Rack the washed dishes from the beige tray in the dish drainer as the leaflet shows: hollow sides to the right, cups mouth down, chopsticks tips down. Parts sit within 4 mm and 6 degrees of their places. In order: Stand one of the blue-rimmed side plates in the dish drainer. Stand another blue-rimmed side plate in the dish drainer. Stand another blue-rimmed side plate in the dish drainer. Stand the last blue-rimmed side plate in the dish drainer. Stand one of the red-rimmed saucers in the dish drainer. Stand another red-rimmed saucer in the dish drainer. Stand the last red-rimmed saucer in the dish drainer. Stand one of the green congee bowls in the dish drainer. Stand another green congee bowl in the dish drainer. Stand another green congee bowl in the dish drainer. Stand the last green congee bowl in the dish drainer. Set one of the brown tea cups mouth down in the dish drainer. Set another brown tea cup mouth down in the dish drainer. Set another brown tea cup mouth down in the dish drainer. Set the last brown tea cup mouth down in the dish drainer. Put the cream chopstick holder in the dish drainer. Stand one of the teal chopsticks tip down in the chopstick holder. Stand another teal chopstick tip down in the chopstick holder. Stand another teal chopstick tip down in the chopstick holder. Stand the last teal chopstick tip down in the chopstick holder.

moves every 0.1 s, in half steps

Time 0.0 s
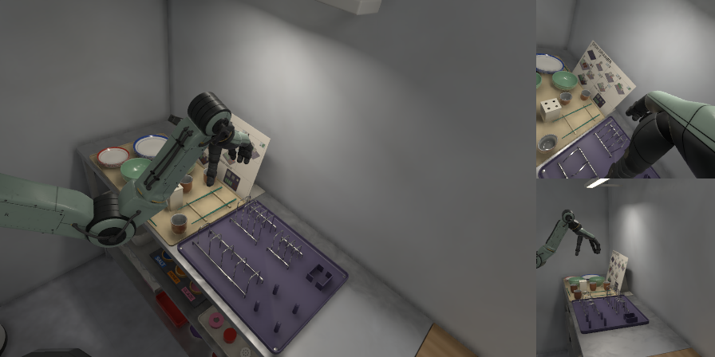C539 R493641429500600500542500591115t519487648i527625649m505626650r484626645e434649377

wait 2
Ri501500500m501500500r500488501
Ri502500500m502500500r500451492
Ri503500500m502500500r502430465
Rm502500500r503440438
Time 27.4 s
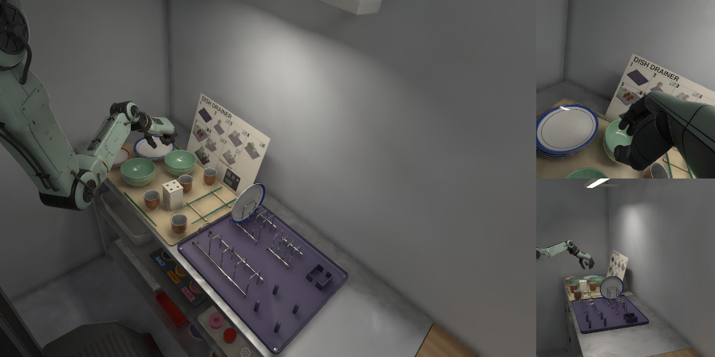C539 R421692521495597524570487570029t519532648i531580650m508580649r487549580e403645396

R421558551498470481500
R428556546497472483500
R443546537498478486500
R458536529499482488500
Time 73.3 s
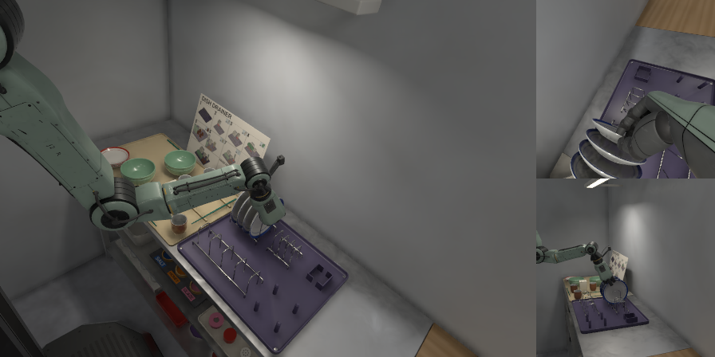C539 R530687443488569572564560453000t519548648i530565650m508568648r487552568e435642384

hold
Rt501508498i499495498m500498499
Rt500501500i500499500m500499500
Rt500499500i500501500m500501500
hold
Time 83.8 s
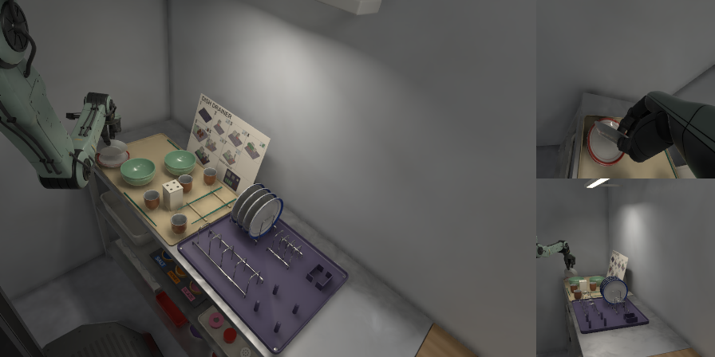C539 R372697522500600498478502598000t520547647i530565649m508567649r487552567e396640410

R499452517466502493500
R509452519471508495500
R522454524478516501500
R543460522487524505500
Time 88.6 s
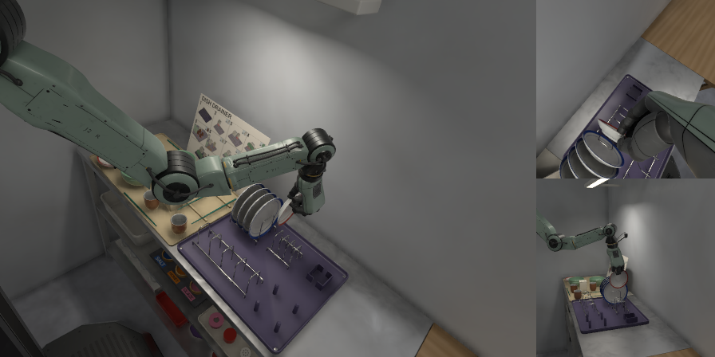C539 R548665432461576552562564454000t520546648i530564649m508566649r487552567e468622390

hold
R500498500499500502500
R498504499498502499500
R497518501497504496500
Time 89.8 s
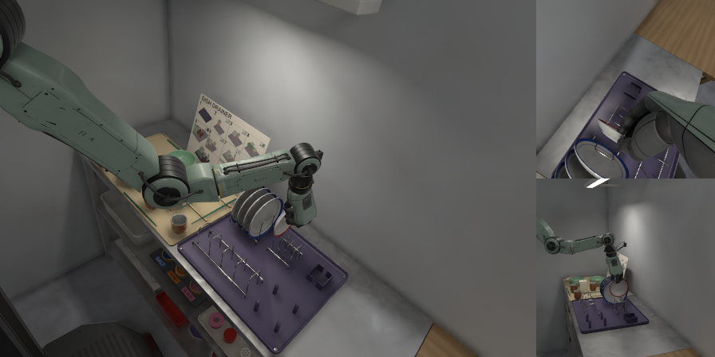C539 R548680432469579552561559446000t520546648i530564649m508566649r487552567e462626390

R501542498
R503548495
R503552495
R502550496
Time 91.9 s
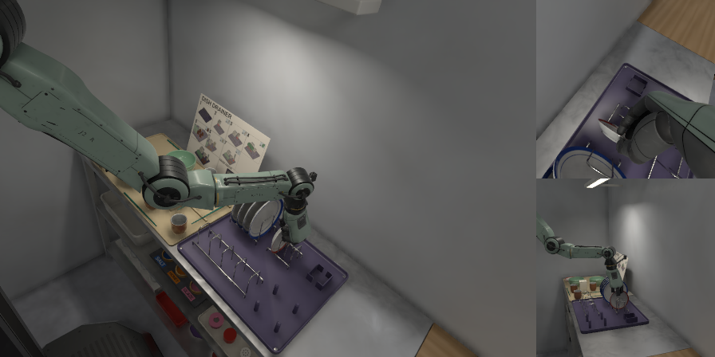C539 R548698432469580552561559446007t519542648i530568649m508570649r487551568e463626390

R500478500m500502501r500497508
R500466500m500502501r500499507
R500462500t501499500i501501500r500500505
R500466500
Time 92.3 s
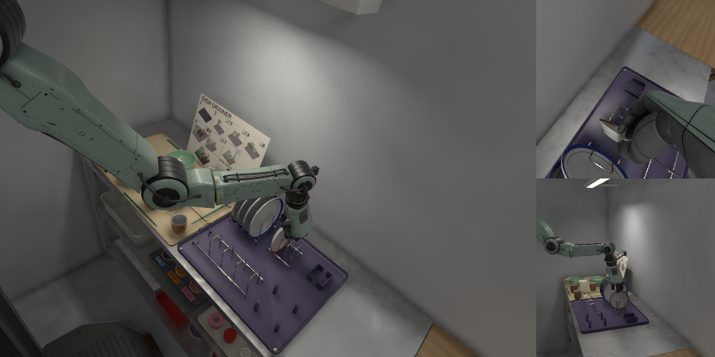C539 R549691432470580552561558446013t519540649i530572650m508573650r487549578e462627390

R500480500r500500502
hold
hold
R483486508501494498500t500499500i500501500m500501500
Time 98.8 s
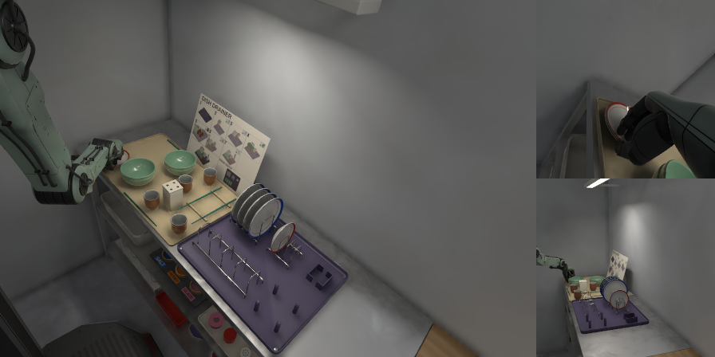C539 R373725517495597522479477595009t520539649i530567650m508568650r487549579e398645398

Rt501508498i500496499m500497499r500500496
Rm500497499
Rt500508498r500500497
Rt500509498i499496499m500497499r500500497
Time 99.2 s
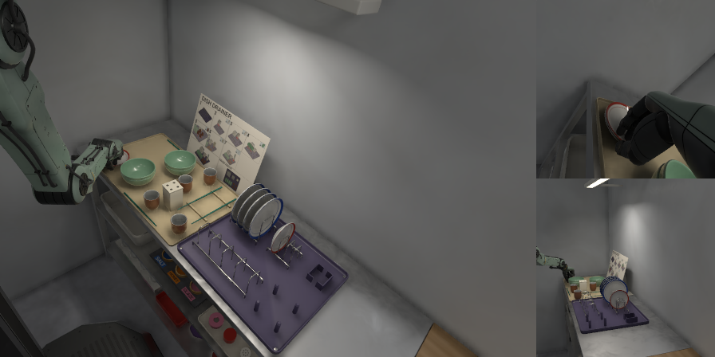C539 R373725517495597522479477595008t520540648i531567650m508567650r487549575e398645398

Rt501510497m500496498r500500497
R500500500t501511497i499496498r500501497
R499498502t501512497i499495498m499495498
R499496502t501513496r500501498
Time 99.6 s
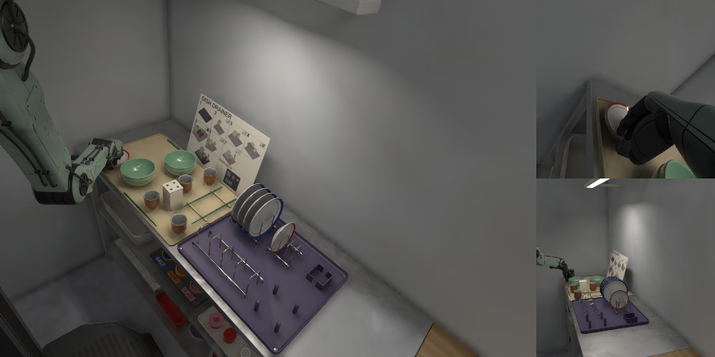C539 R373725517495597522479477595007t520541648i530566650m508567650r487550571e398645398

Rt501514496i499494498m499494498r500501498
R500498500
R499496502m500494497r500501498
R501496503
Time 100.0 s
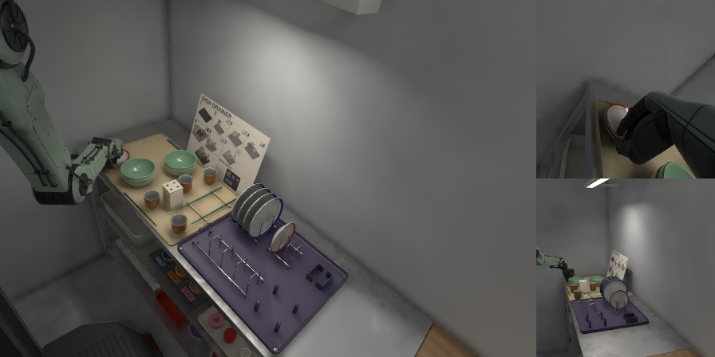C539 R372724518495597522479477595005t520541648i530566650m508566650r487551569e398645398

R502496501
R499494502r500501499
R499488502
R501472498
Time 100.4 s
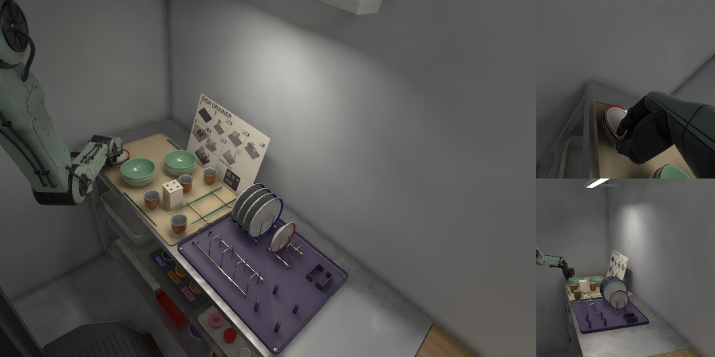C539 R372721518495597522479477595004t520543648i530566649m508566649r487552568e398645397

R503458495
R501446498496500498500
R497438505490500498500
R495434520482500496500i499494498m499494498
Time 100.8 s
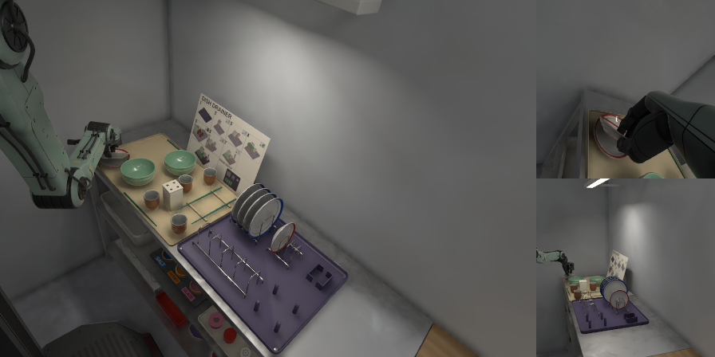C539 R372709518496598517479482596000t520546647i530565649m508565649r487552568e399645395

R495436531474500494500
R493444534468500494500
R493450530464500492500
R496452522464500492500
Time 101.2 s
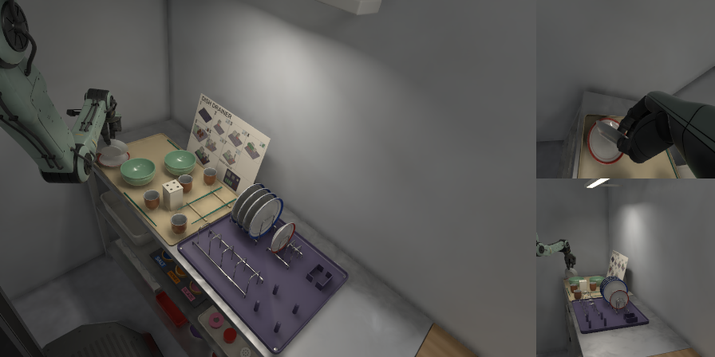C539 R371697523501600493479507597000t520546647i530564649m508565649r487552568e396640411

R504452515466502493500
R531454510473510496500
R559458505479516501500
R582466499487522505500
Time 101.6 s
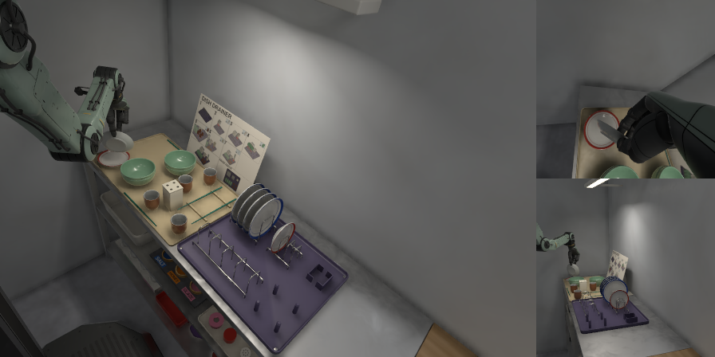C539 R380688524501597474487526596000t520546647i530564649m508564649r487552568e396633425

R597468495495528506500
R604470489499530506500
R603470488499530506500
R601468487497530505500
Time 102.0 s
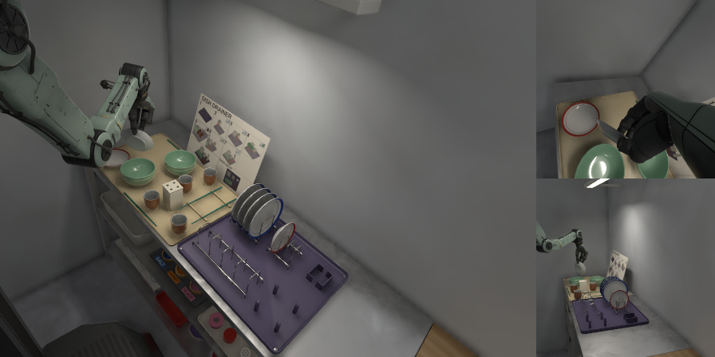C539 R403681522489596474508527596000t520546647i530564649m508564649r487552568e404634423

R600468485497530505500
R601466481497530505500
R600466478497530507500
R599464478497530507500
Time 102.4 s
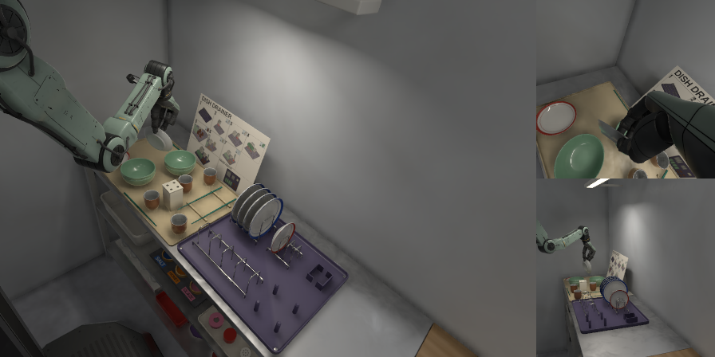C539 R424673518478595477529529591000t520546647i530564649m508564649r487552568e413634421

R598464475497530505500
R596464474497528505500
R595464471497528505500
R596462470497530505500t500508498i499494498m500494497
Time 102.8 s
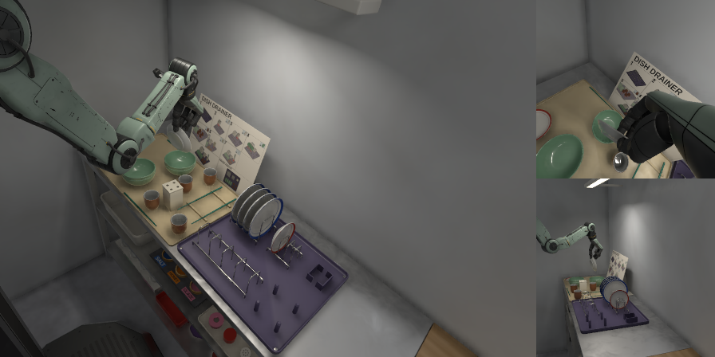C539 R446665512468593482548532582000t520546647i530564649m508564649r487552568e422633421

R596462465497530507500
R595464462498530508500
R593466462499532506500
R591466461497532505500t500510497i499493498m499494497
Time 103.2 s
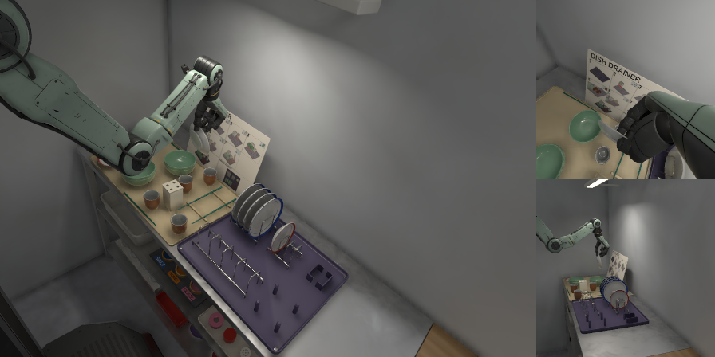C539 R466657504459591490564536568000t520546648i530564649m508564649r487552568e431631419

R593466457497530507500
R592470454497532507500
R591472452497532507500
R588472448497532507500
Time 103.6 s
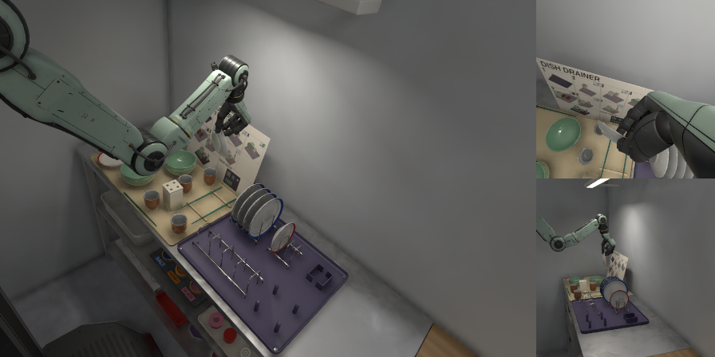C539 R487651494452588500576542549000t519545648i531563650m508564649r487552568e441628418

R587474446497534505500
R586478443499534506500
R585482440498534508500
R585484436497534507500
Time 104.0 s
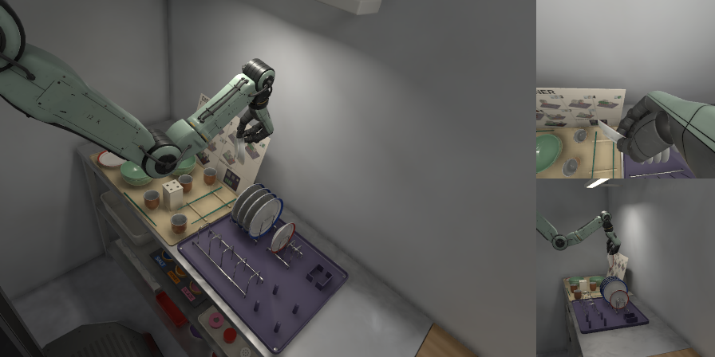C539 R506646481448585512584547527000t519545648i531563650m508564649r487552568e451625414

R583488435497534507500
R577494434498534508500
R572500434498534508500
R564504439497530505500
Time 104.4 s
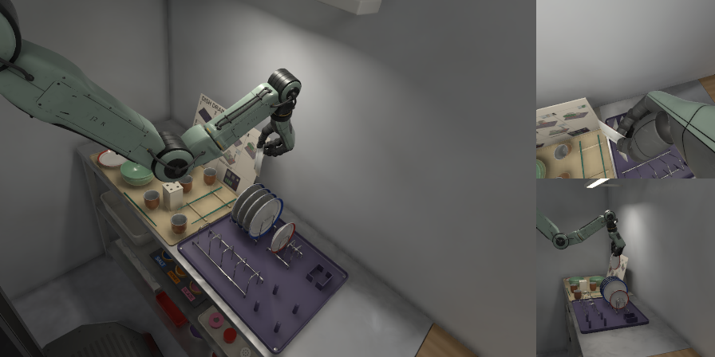C539 R523645467447581525585553504000t519545648i531563650m508564649r487552568e460621408

R557506443497528505500
R559512435497530505500
R563520426497534507500
R561528420497536507500
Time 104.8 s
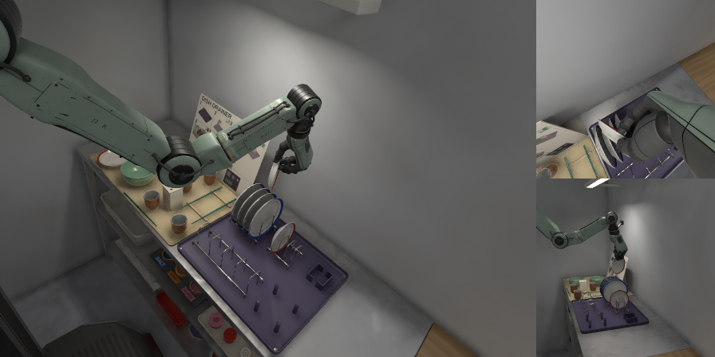C539 R537649453450579536580558483000t519545648i531563650m508564649r487552568e466619401

R559534420498536508500
R554538422499534506500
R546542424497532505500
R538544432497528505500
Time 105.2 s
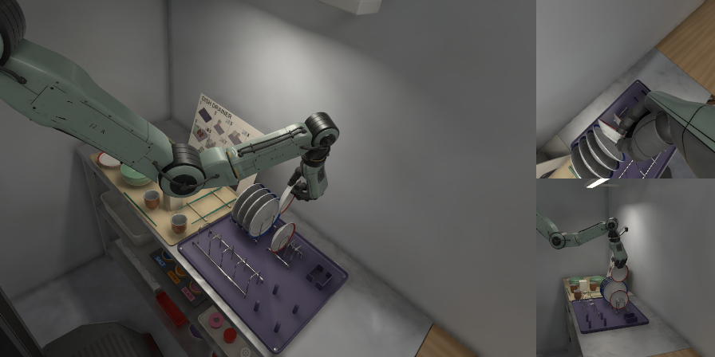C539 R549658436456576548569562463000t519545648i531563650m508564649r487552568e471619393

R531540442497524505500
R523532456496518503500
R516524470497514501500
R507512485
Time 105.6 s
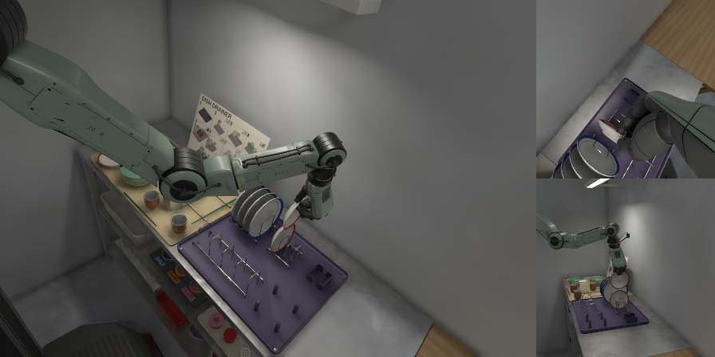C539 R554664427460576552561564454000t519545648i531563650m508564649r487552568e472618388

hold
hold
hold
R500500500
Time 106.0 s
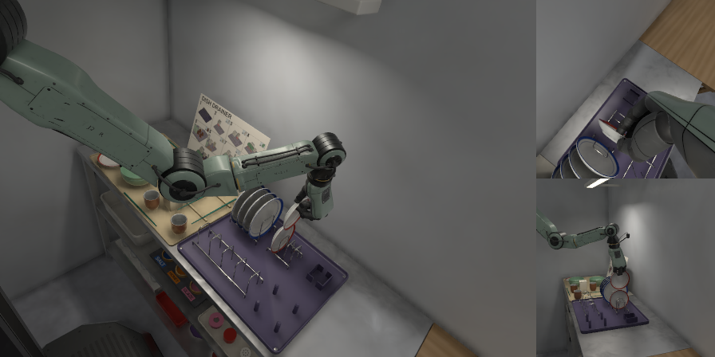C539 R554664427461576552562563454000t519545648i531563650m508564649r487552568e472618388

R500506500498502499500
R497518501497504496500
R496528503495506496500
R496528503495506496500
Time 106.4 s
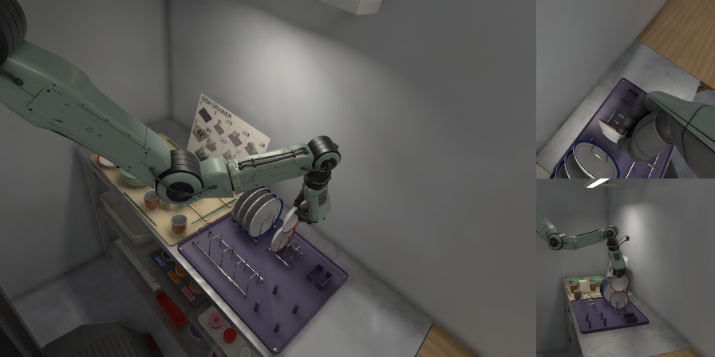C539 R553669428464578551562561450000t519545648i531563650m508564649r487552568e470620389

R499528502495506496500
R500532500495506496500
R497534501
R497536501499502497500
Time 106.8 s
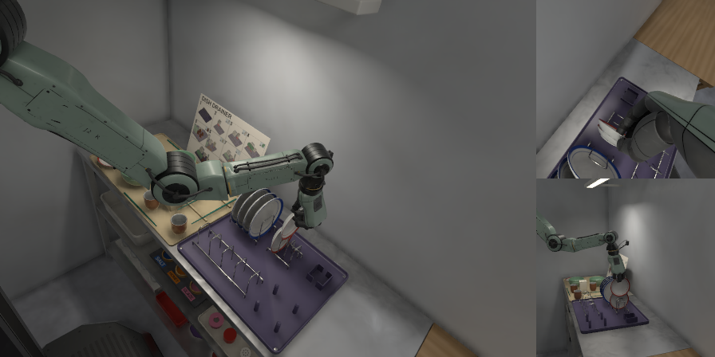C539 R553677428467580550561558447000t519545648i531563650m508564649r487552568e468622389

R500538500
R501540498
R502544496i498493497m500494497
R504550495
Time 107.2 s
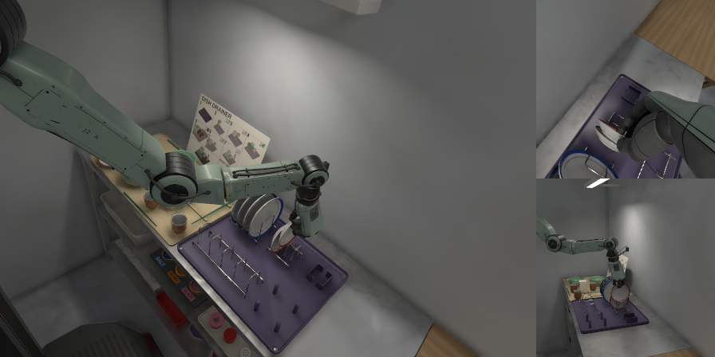C539 R554687427468580550561558446000t519545648i530563650m508564649r487552568e467623389

R504550495
R502548496
R501542498
R500532500
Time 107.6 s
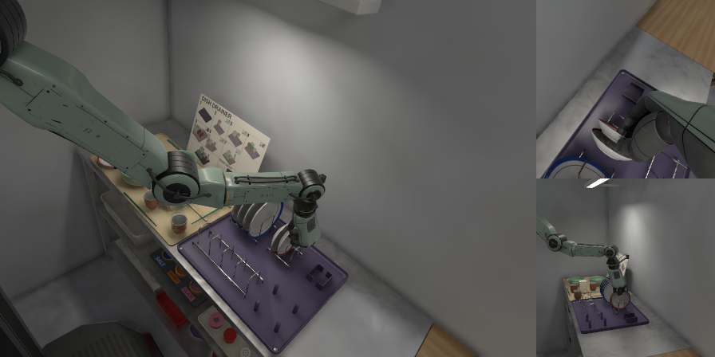C539 R554697427468580550561558446000t519545648i530563649m508564649r487552568e468622389

R500518500
hold
R500500500
hold
hold
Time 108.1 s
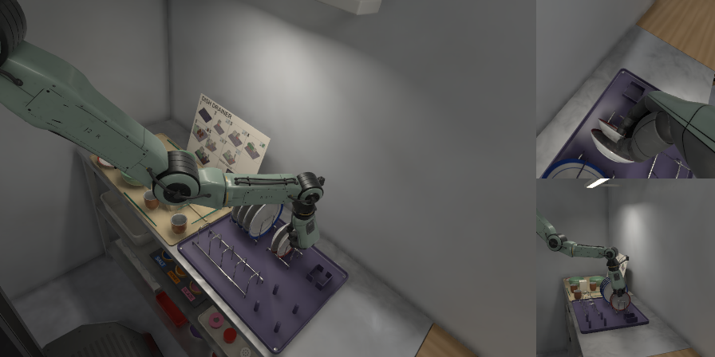C539 R554699427468580550561558446000t519545648i530563649m508564649r487552568e469621389

Rt501505499i499497499m500497499
Rt500501500i500499500m500499500
Rt500499500i500501500m500501500
hold
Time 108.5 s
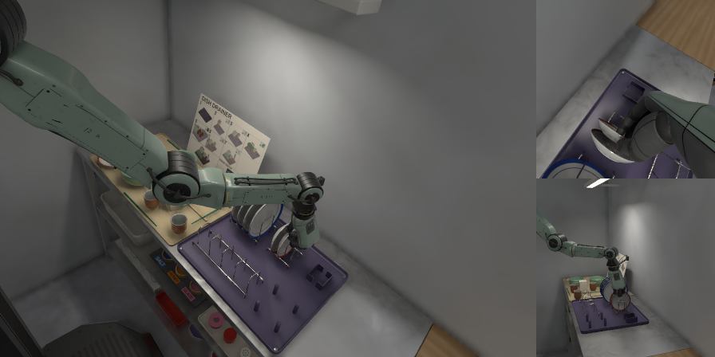C539 R554699427468581550561558446001t519544648i530564650m509565650r487552568e469621389

Rt500499499i500501499m500501499
Ri500501500
Rt500498500i500503500m500503500
Rt500498500
hold
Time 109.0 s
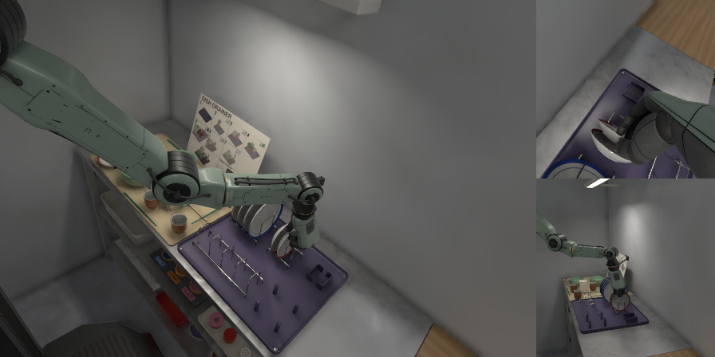C539 R554699427468581550561558446006t519542648i530566649m509568649r487552568e469622389

Rt500499500m500501500
R500498500t500498500i500501500m500502500
R500494500i500503500m500503500r500499503
R500484500i500505500m500504500r500498506
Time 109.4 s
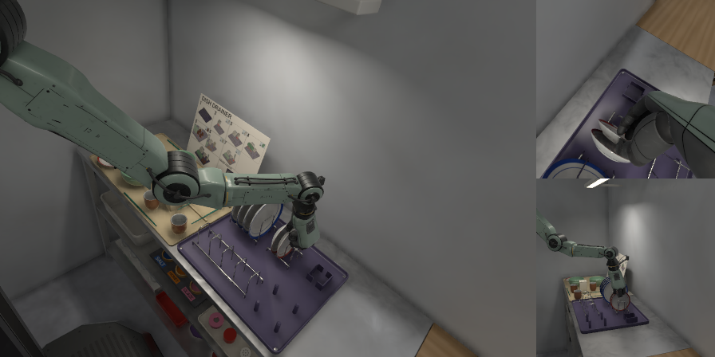C539 R554698427468581550561558446010t519540648i530568649m509570649r487552568e468622389

R498472499t501499501r500499506
R497464501t501500501i500503501r500499506
R499462502r500499506
R500472500r500498505
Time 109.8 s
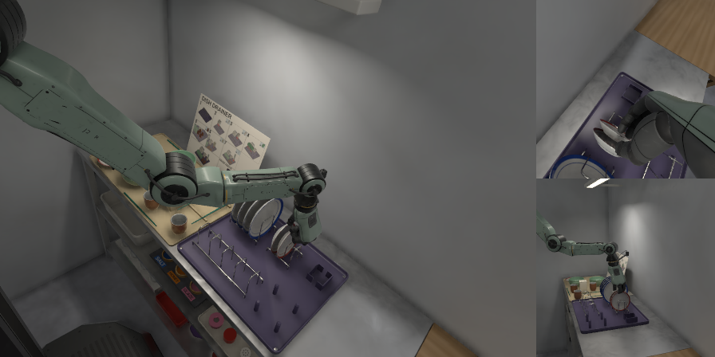C539 R554691427469581550562557446015t520539649i530573650m509573649r487549577e467623389

Rr500499503
hold
R500500500
hold
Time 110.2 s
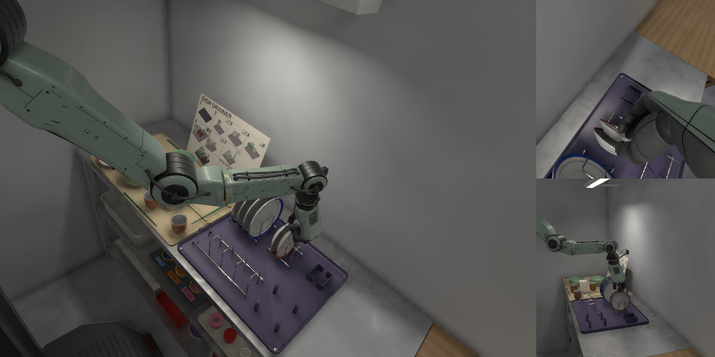C539 R554689427468581550561558446014t520539649i530573650m509573649r487548579e467623389

R491492505501496498500i500501500m500501501
R476478513502490496500
R457466522503482493500t500499500
R443456528505478489500m500501500
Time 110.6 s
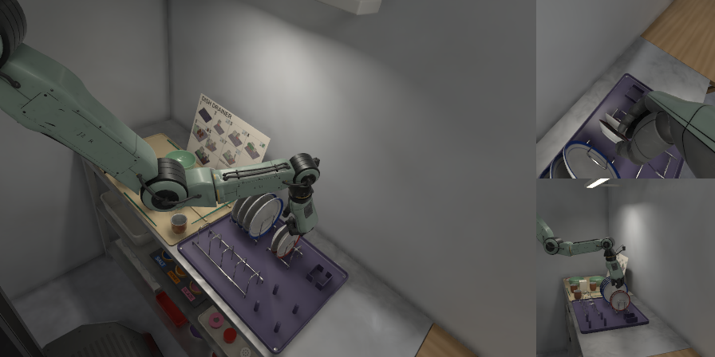C539 R547684430467581548569555453016t520539649i530574650m509574650r487548579e462627389

R434452533505474489500
R427450539505470489500t500499500i500501500
R417448545506466487500
R409448548507464485500t500498500i500502500m500502500
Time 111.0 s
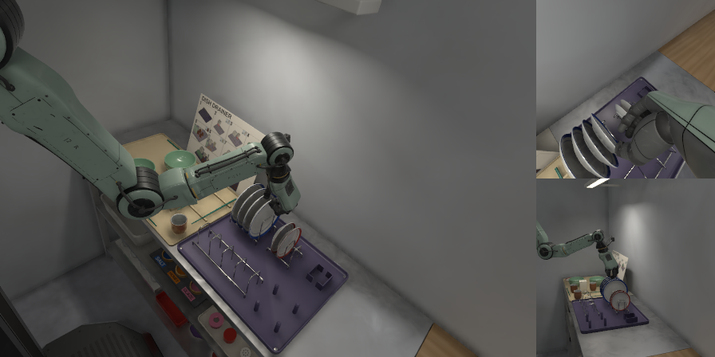C539 R530672439466583543583548473018t519538649i530575650m509575650r487548579e448636388

R401450551507462485500t500499500i500500499m499500500
R396454553507460485500t500498500i500502500m500502500
R395460555507460485500t500499500i500501500m500500499
R396468553507460485500t500498500i500502500m500502500
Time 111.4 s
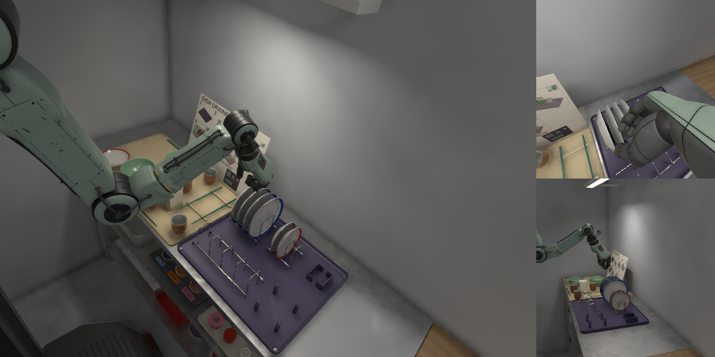C539 R507662450466587537593537500021t519536649i530576650m508576650r487548579e433642388

R399474552507460485500t500499500m500501500
R413482545505466489500t500499500i500502500m500502500
R429490538506474492500i500501500
R436494534506476492500t500499500i500501500m500502500
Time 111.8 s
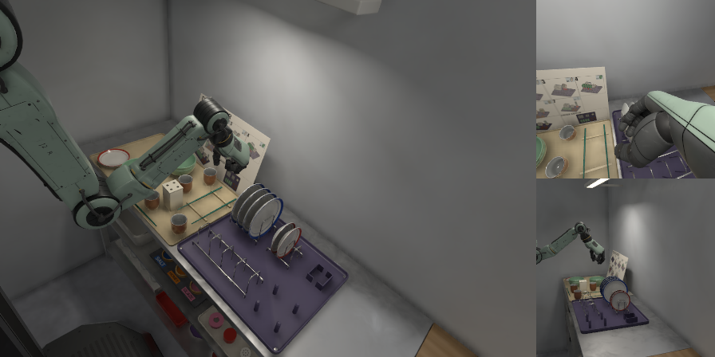C539 R489659459466589532593527524023t519535649i530578650m508578650r487548579e422645386

R433496535504474491500m500501500
R417498541505470489500t500498500i500502500m500501500
R399502550507466485500i500501500
R391506555508462484500t500498500i500502500m500502500
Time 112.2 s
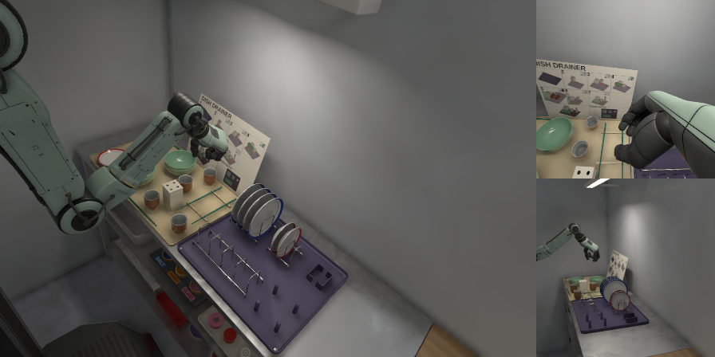C539 R469659469469591527587516547027t519533649i530579650m508579650r487548579e413647382

R391512555507460485500i500501500m500501500
R391520553507462485500i500501500m500501500
R393526554508462484500m500501500
R393532554508462484500
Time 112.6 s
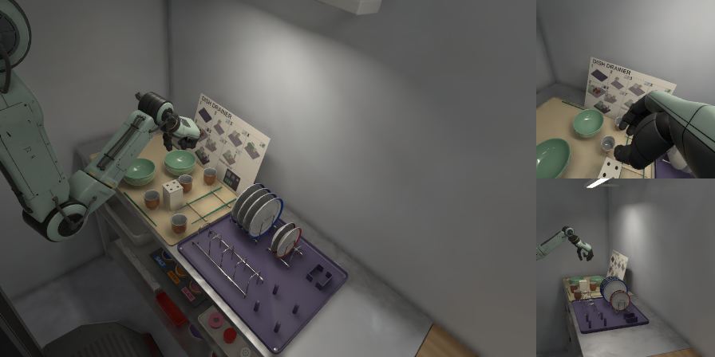C539 R445664481474594522570503571029t519532649i530580650m508581650r487548579e405648376

R394538552507462485500
R395544550507462485500
R398548549509464486500
R400552548509464486500
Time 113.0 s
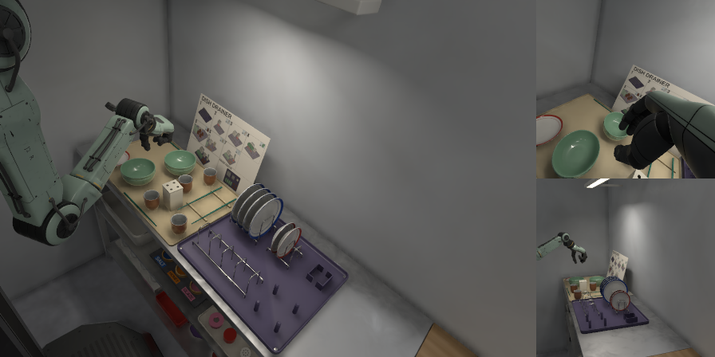C539 R422674492480596520547492588029t519532649i530580650m508581650r487548579e402648373

R402558549507464485500
R405562548507466485500
R406566547509466486500
R408570546508466488500
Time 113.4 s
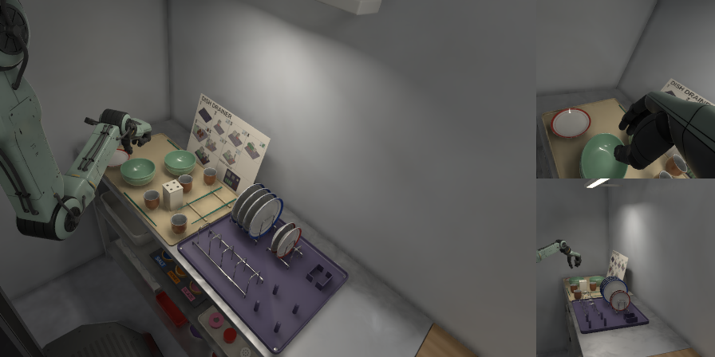C539 R401688502487597519521484597029t519532649i530580650m508581650r487548579e402648375

R412574543506466487500
R414576542507466485500
R417580541506468487500
R423576537505470489500
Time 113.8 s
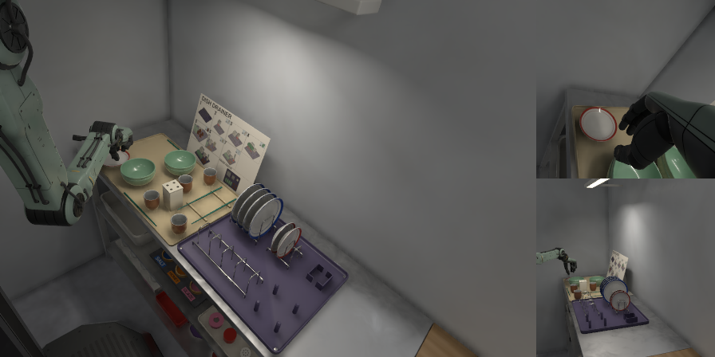C539 R383705511493598520494480598029t519532649i530580650m508581650r487548579e401647384

R434570533507474490500
R451554524505480494500
R469534514504486495500
R485518508
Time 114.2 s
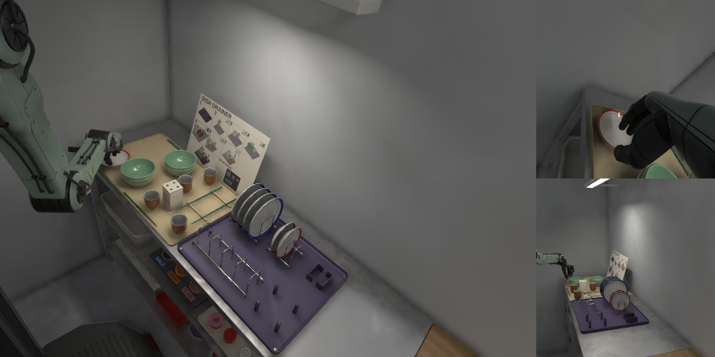C539 R373715516496597522479478595029t519532649i530580650m508581650r487548579e399646392

hold
hold
hold
R502518501
R501536503
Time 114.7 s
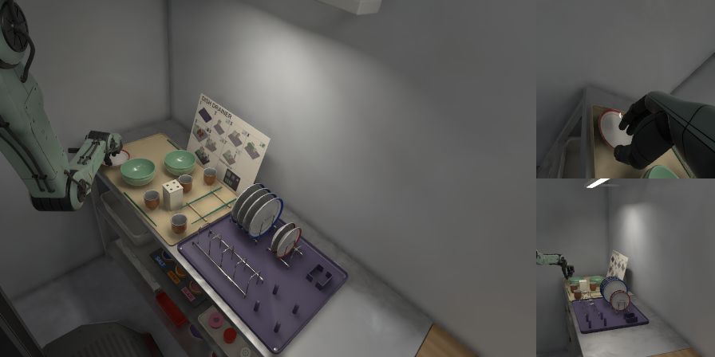C539 R373717516495597522479477595029t519532649i530580650m508581650r487548579e399646394

R499542502
R499538502
R500526504
R499516506
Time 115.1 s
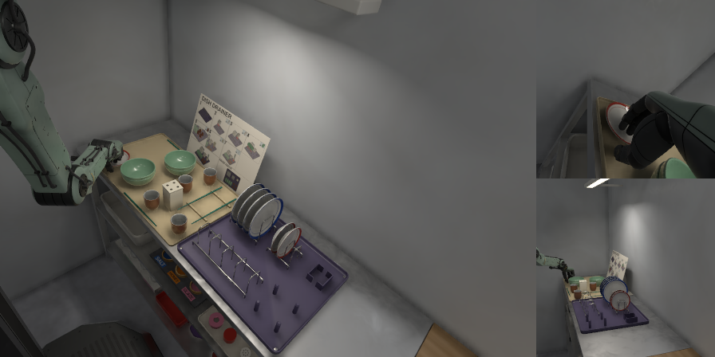C539 R373725517495597522479477595029t519532649i530580650m508581650r487548579e398645397

hold
R500504500t501499500
Rt501502500i500499500m500498500
Rt501505500i500495500m500495500
Rt500504500
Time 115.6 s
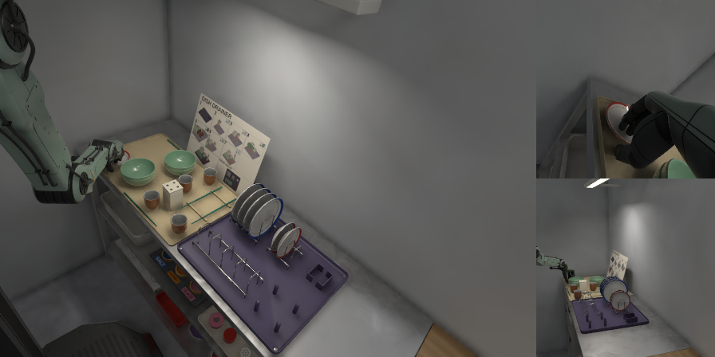C539 R373726517495597522479477595025t519534648i530579650m508579650r487548579e398644398

Rt500504500i500495500m500495500
Rt500503500i500495500m500495500
Rt500503500i500495500m500495500
Rt500503500i500495500m500495500
